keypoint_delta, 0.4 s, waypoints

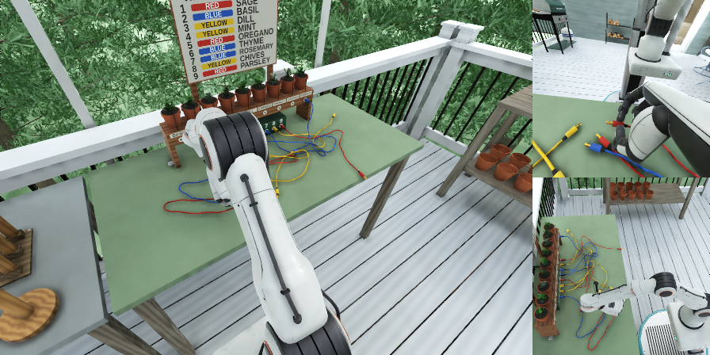R -53 678 585, 42 90 13, 30 0 -95, 0, tips 24 51 155, 32 77 157, 9 64 90, -14 60 80, -31 59 73. Base. Head -33 44. Camera 721, 0 69 72, 100 0 0

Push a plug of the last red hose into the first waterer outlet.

R487412525481499526495497533t502516491i498485491m500500500r500501499l500501499 B500500500
